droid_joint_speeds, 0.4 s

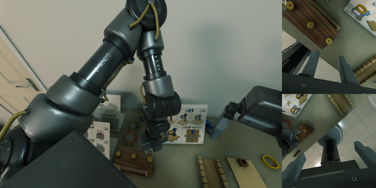R joints 142 16 -86 125 -70 50 -149, 308 -75 567, 0 0 -100, 0 -100 0, 110. L joints 124 1 -133 144 -38 -7 -88, 311 127 284, 0 0 -100, 83 -55 0, 42. Torso joints 874. Base. Head 36 40. Camera 119 48 780, 62 44 -64, 58 -81 0

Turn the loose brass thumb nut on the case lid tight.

[0.00, 0.01, 0.01, 0.02, 0.00, 0.00, 0.01, 0.00, 0.01, -0.02, 0.01, 0.00, 0.00, 0.00, 0.02, 0.62, 0.000, 0.000, 0.000, 0.000, 0.00, 0.00]
